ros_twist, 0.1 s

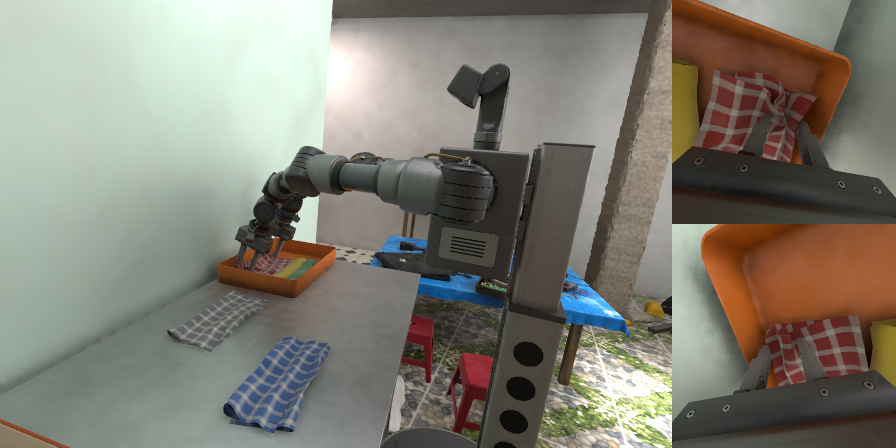R 749 -111 41, 32 5 -95, -94 -13 -32, 38. L 724 69 41, 33 4 -94, 94 13 33, 38. Base. Camera -1 984 452, 40 -89 -21, -90 -42 8

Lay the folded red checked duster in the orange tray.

right_twist: {linear: {x: 0.003, y: 0.004, z: 0.035}, angular: {x: 0.03, y: -0.07, z: -0.02}}
right_gripper: {position: 0.038}
left_twist: {linear: {x: 0.009, y: 0.000, z: 0.039}, angular: {x: -0.04, y: -0.11, z: 0.00}}
left_gripper: {position: 0.038}
cmd_vel: {linear: {x: 0.000, y: 0.000}, angular: {z: 0.00}}
